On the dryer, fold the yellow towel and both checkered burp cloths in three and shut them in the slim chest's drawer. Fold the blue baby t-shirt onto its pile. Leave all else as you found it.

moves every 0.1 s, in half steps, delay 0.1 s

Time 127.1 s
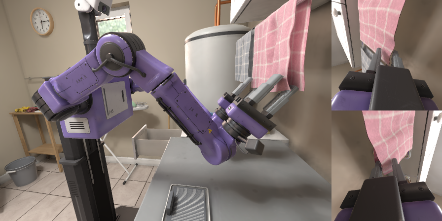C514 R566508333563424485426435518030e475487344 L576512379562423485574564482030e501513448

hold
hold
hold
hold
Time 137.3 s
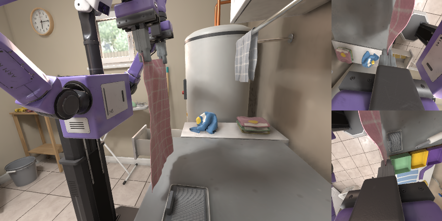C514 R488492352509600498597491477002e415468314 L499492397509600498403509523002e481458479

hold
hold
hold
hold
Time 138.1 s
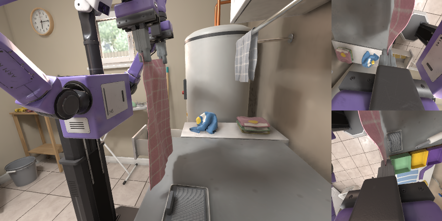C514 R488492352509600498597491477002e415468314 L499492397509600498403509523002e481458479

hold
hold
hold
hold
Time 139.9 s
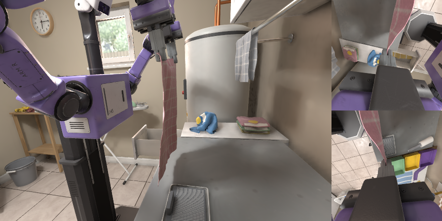C514 R501492357516599496596483477002e428467316 L512492403516599496404517523002e485460484

R590500526497500482500 L589500530497500482500e528522527
R590500526495500482500 L592500529495500482500
R593500525495500480500 L590500526495500482500
R593500525495500480500 L593500525495500482500
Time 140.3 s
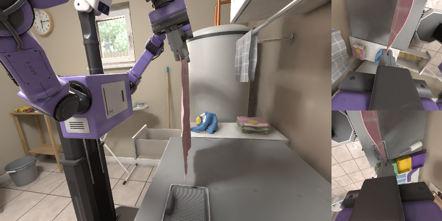C514 R514492361524597494594475477002e436465321 L525492407525597494406526523002e489463488

R593500523497500480500e555506526 L593500523497500482500
R596500520497500480500e558508529 L596500522497500482500
R603502517495500482500e563510533 L603502519497500482500
R610502517495500482500e565510540 L609504519495500482500
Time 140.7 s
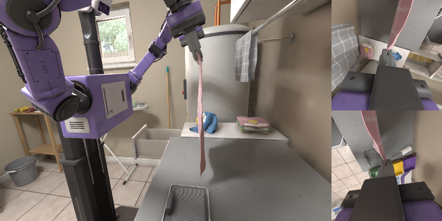C514 R528492364533594492591466477002e444466326 L540492411533594492409534522002e492467489

R615504519495498482500 L615506519495500482500
R617506519495500480500 L616508517495500482500
R612508516495500480500 L612508516495500482500e528536489
R602510513495500480500 L600510512495500482500e528534491
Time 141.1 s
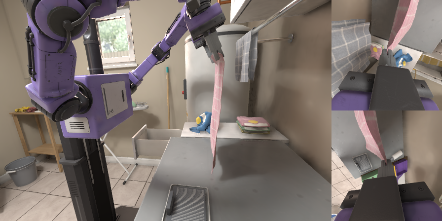C514 R545493367540591490588458479002e455468333 L557493414541591490412542522002e497471488

R585512508495500480500 L585512510495500482500
R565516506497498482500 L563516506496500484500
R536528506498500487500 L534530506
R507544506500500494500 L505544506
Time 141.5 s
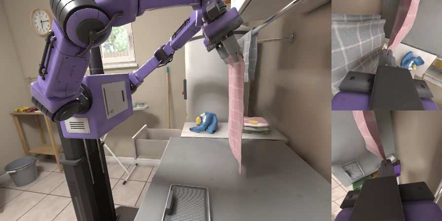C514 R558495369548587488584450480002e460470337 L569495415548587488416550521002e500475488

R481562507500500500500e492514471 L479562507500500500500
R462574508502500507500e486514463 L464574510500500506500
R451578511503500511500e485514465 L450578513503500511500
R444576513504500516500e486510469 L446576515504500516500
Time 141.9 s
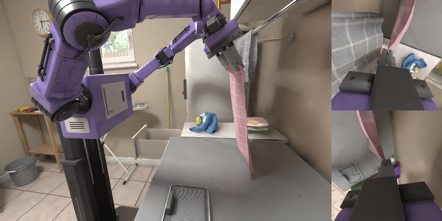C514 R556504370549587488584450480002e459472332 L567504416549587488416550521002e500477494

R439572516505500518500 L439572516505500518500
R435568516505500520500 L435568516505500520500e504510530
R430564517504500522500 L430566517506500523500e502510528
R429562517504500522500 L428562519506500523500e500510527
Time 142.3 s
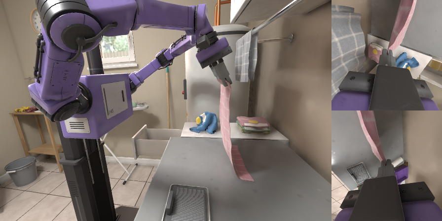C514 R546516372540591491589459478002e456473328 L557516419540591490411541522002e501479500

R426562518506500523500 L426562518506500523500e499508527
R426562518507500521500 L426560518507500521500e499508527
R426560518507500521500 L426560518507500521500
R426560518505500520500 L426560518507500521500
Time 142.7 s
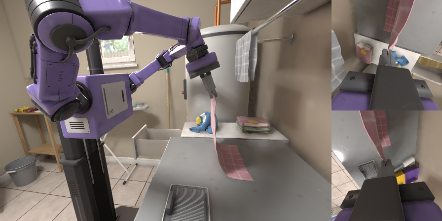C514 R535525375530595493592469478002e454474325 L546525421530595493408531523002e500480504

R426562518504500522500 L428562519506500523500
R428564519505500524500 L428564519506500523500
R430566517507500525500e498516485 L430566519505500524500
R430566517507500527500e502520486 L430566517507500527500
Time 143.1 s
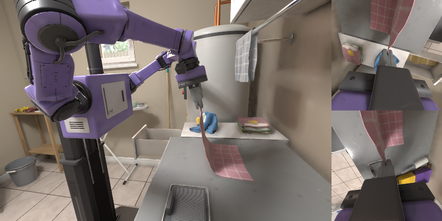C514 R525534377521598495595479477002e452475323 L537534424521598495405522523002e500481507

R430566517507500527500e506520487 L432566518507500527500
R433566516507500527500e507518490 L433566516506500529500
R432566518507500527500e507518490 L432566518507500527500
R432566518507500527500e509520490 L432566518506500529500
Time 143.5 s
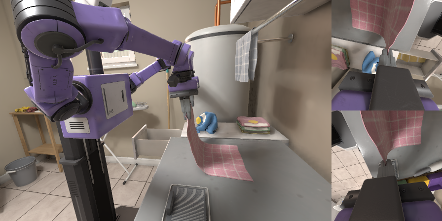C514 R514545380506600499597494476002e453478321 L525545426506600499403506524002e501484508

R432566518506500529500e510522493 L432566518507500527500
R433566516506500529500e512524493 L433566516507500527500
R435566516506500529500 L433568516507500527500
R435566516507500527500 L435566516507500527500
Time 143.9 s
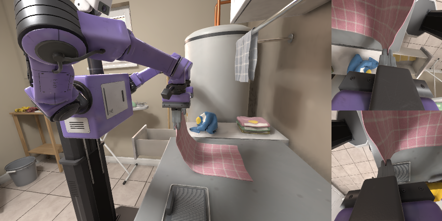C514 R504555382492600502597509476002e455481320 L515555429492600502403492524002e503487509

R444556515506500523500 L444558515505500524500e513528500
R453546511505500518500 L455546512505500520500e513528500
R471528506505500512500 L471528508
R484516504
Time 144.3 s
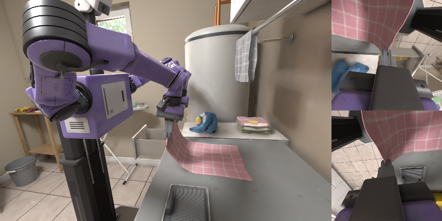C514 R496562384481598504595519477002e457484319 L508563431481598504405480523002e504491509

L494506500
L498502499501500502500
R498500499499500502500
hold
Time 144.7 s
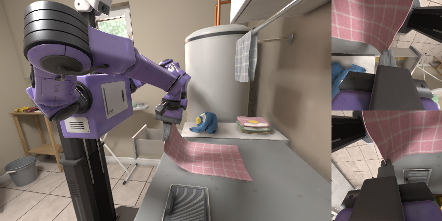C514 R496563384480598505595520477002e457484319 L507563431480598505405479523002e505492509

hold
hold
R486500504 L484500504
R471500508501500502500 L471500508501500502500
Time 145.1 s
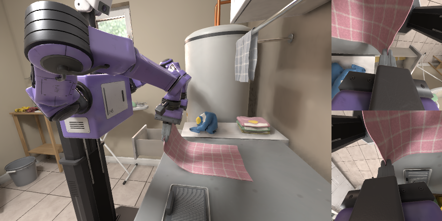C514 R495563384479598505595521477002e457484319 L507563431479598505405479523002e505492509

R453500511501500504500 L452500513501500504500
R442500514502500507500e486500490 L442500514502500507500
R446502514502500509500e490504491 L446502514502500509500
R457506511502500513500 L457506511503500511500
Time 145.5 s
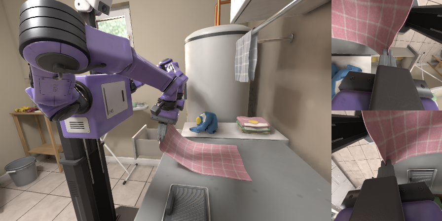C514 R488563386477597506595523477002e455484318 L499563433477597506406476523002e504491511

R477516506505500520500 L477516506505500520500
R493528502508500529500 L491528502506500529500
R506544500509500534500 L507544498508500536500
R516552496510500536500 L516552496510500538500e528554467
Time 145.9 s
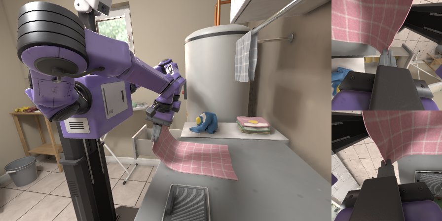C514 R485566387468594507592533478002e458487318 L496566433468594508408467522002e505494509

R523554494509500534500 L523554494508500536500e528554462
R525548493509500532500 L525548493508500531500e524550461
R532540491507500527500 L530540490507500527500e520544460
R536534490507500525500 L536534490505500524500e516538459
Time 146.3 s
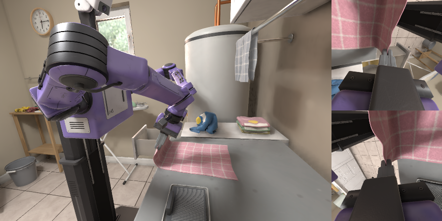C514 R489574386450586512583552480002e465494322 L500574432450586512417448520002e509501503

R541528487506500523500 L541528487506500523500
R546526486506500523500 L548526487506500523500
R548524485507500521500 L550524485507500521500
R550522485505500520500 L550522485505500520500
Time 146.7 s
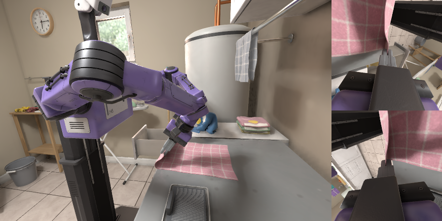C514 R495578384441579514577561481002e471499326 L506578431441579514423439519002e511506496

R550522485504500516500 L548522485504500516500
R550522485503500511500 L548522485503500511500
R552520486502500509500 L548520485502500507500
R553520484 L548520485502500507500
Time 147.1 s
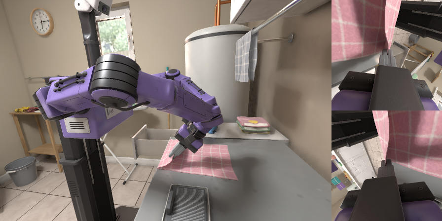C514 R502581382434574516572567483002e476504332 L513581428434574516428432517002e512510487

R553518484501500504500 L548518485
R552518486501500504500 L546518486501500504500
R545514488 L541514489501500504500
R536510490501500504500 L532510491
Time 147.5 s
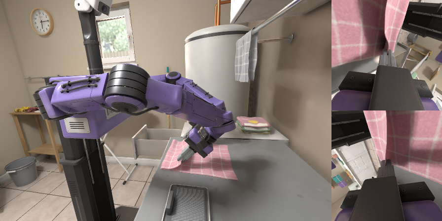C514 R510584380432572516570570483002e480509338 L521584426432572517430430517002e512514480

R523506494501500502500 L521506493
hold
R504502499
hold
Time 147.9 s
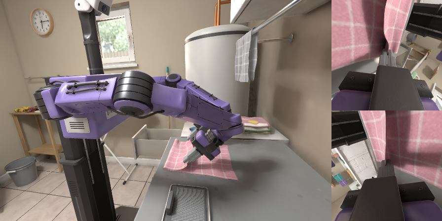C514 R514585379431571517569571484002e481511341 L524585425431571517431429517002e512516477

hold
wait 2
R502500499 L502502499
R507502496 L507502498
R514504494 L511504497
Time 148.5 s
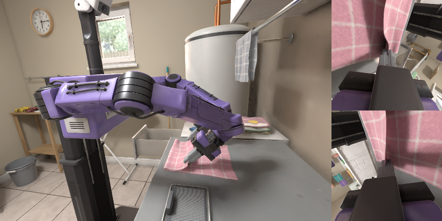C514 R514585379431571517569571484002e481511341 L524585425431571517431429517002e512516476

R521506493 L516506496
R521506493 L516506496
R518506495 L514506496
hold
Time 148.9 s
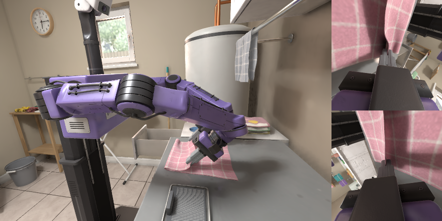C514 R517586378431570517569571484002e482514344 L526586425431571517431429517002e511518473

hold
hold
hold
hold
hold
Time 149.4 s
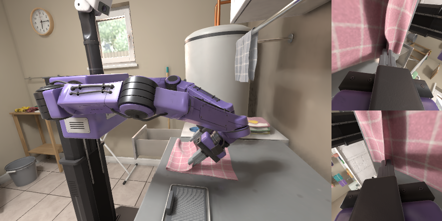C514 R518586377431571517569571484002e482514345 L527586424431571517431429517002e511518473

hold
hold
L500500500
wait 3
R500500500500500500510 L500500500500500500510
R500500500500500500506 L500500500500500500506
R500500500500500500509 L500498500500500500504
R500498500
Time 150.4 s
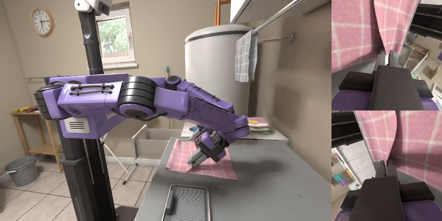C514 R518586377431571517569571484006e482514345 L527586424431571517431429517008e511519473

R502496501500500500507 L500496500500500500506
R504492499499500498500e497498495 L504494499501500498500
R509488498499500496500e499500496 L509490498499500496500e499500504
R518482495498500491500 L520482495498500493500
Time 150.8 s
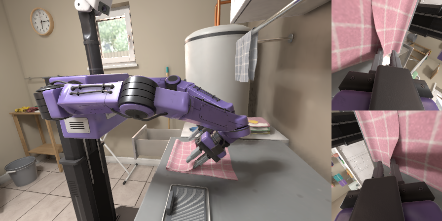C514 R519585377432571517569570483022e482514344 L528586424432571517431430517022e511518472

R529478492497500489500 L529476492497500489500
R540472491496500486500 L540472491496500486500
R545472490495500482503 L545472488495500482503
R548476487493500473500 L550476487493500473500
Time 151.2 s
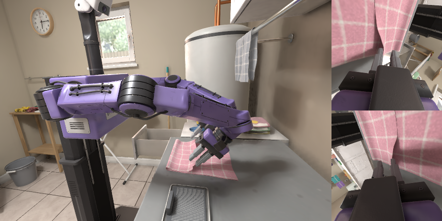C514 R523582376436575516573566482022e482512345 L532583423436575516427434518023e511517472

R548482485491500466504 L550480485492500464500
R548484485491500460500 L552484486491500460500
R551486483489500457503 L554486485489500457505
R551486483488500455500 L557488483488500455500
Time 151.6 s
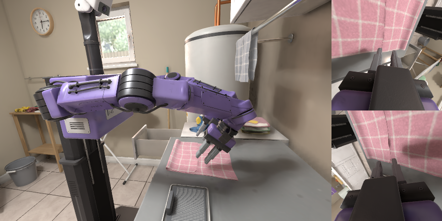C514 R530580374449585512583553480030e481507343 L539580421449585513417448520030e511512473

R552488480488500455500 L559488482488500455503
R552488480489500453500 L559488482488500455500e502474530
R552490480490500455504e478470467 L557488481488500455500e503476526
R545492482491500460500e482478470 L551492483488500461500
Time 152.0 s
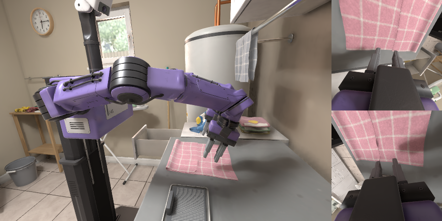C514 R538578371470595507592531477034e478501339 L548578419470595508408469522033e511507477

R535494485492500469500 L542494485491500468500
R524496490 L528496491
hold
L507500498499500496500
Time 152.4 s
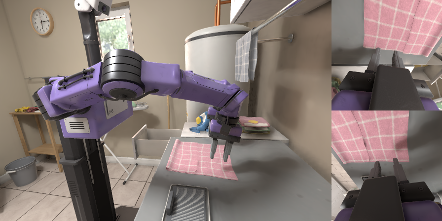C514 R543577369486599503596515477034e477499336 L554577417485599503404485523033e511505479

L502500499
hold
hold
hold
R500502500 L500502500
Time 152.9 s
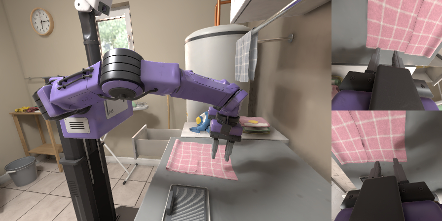C514 R543577369486599503596514477034e477499336 L555577416486599503404486523033e511505479

R508510494499500498500 L511510499499500498500
R521522485498500493500 L524522495500500494500
R534538477497500489500 L540538491499500489500
R544550471496500486500 L550550487498500487500
R541556472496500486500 L549554489496500484500
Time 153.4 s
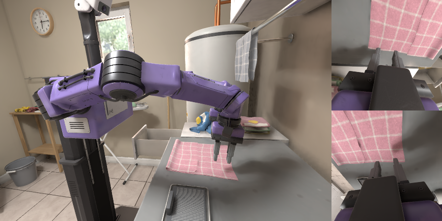C514 R546580367489599503597511476034e478502337 L558580416489599503403489523033e511509476

R533554478498500487500 L540554491496500486500
R523548486 L527548493
R514542494 L516544496498500493500
R507534498499500496500 L509534498
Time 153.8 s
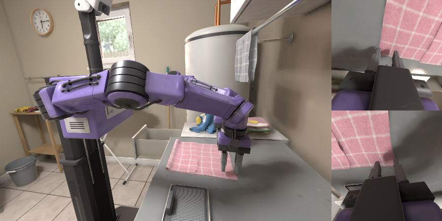C514 R551588364495600501597505476034e479507338 L564588414495600501403495523033e511513473

R504526499 L504526499
L502516499
hold
hold
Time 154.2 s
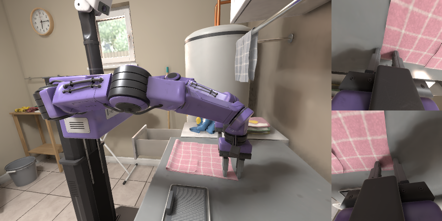C514 R552591364497600501597503476034e479508338 L565591414497600501403497523033e511515472

hold
R498506499499500502494 L498508501499500502495
R496506501499500502489 L496508501499500502490
R494506500 L493508502
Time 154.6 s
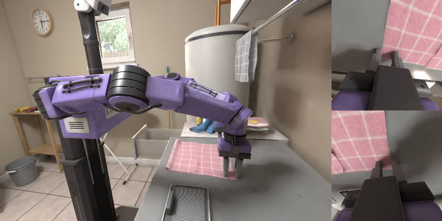C514 R552592364497600501597503476023e479508338 L565591414497600500403497523023e511514473

R491506502501500502492 L491508502501500502493
R491506502 L491508504
R491506502502500501495 L491508504501500502494
R491506502 L491508504
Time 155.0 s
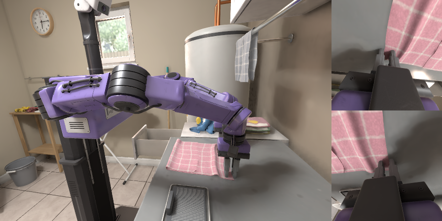C514 R551592364497600501597503476011e479507337 L564591414497600501403497523011e511514473

R491506502500500500497 L491508504499500502496
R491506502 L491508504
R491506502499500502495 L491508504500500500495
R491506502 L491508504
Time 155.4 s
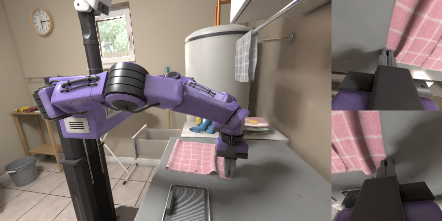C514 R550592364497600501597503476000e478506337 L562591415497600501403497523000e511513475

R491506502 L491508502
L493508502
hold
hold
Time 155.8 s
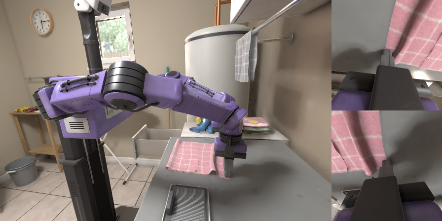C514 R549592365497600501597503476000e478506336 L562591415498600501403497523000e511512476

hold
R502504499499500502510 L502508501501500502510
R505504497499500502517 L506506500501500502517
R509504496 L509506498
R512504495500500500508 L511506499499500502525
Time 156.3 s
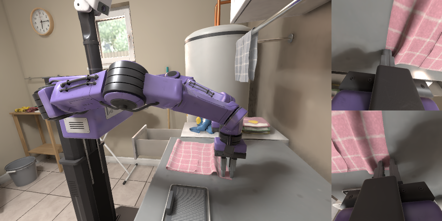C514 R549591365497600501597503476017e478506337 L562591415497600501403497523000e511513475

R512504495 L513506498
R512504495500500500508 L513506498500500500533
R514504496 L513508498
R513504498e505514506 L511508497
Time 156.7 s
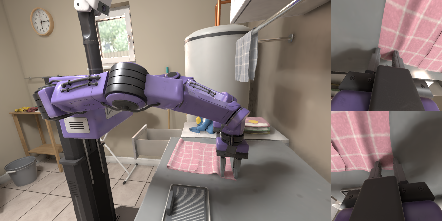C514 R550591364497600501597503476033e479507337 L563591414497600501403497524033e511513473

hold
L506508500
R502504499 L504508501499500502500
hold
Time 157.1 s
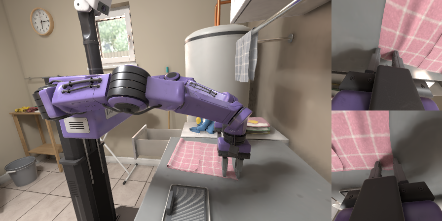C514 R552591364497600501597503476033e479508338 L565591414497600501403497523033e511514472

hold
hold
R502500499 L502502501500500500500e503508505
R502496499500500500500 L502498501e499502510
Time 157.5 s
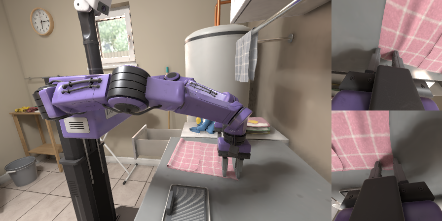C514 R552591364497600501597503476033e479508338 L565591414497600501403497523033e511514472

R500490500499500498500 L499492502499500498500
R496486501499500496500 L495488503499500496500
R491486502 L491486504
R487488502499500496500 L486490504499500496500
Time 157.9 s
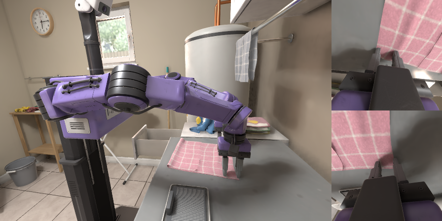C514 R552590364499600500597501476033e478506336 L564590414499600500403499523033e511513475

L489494503
R493498502
hold
L498500499
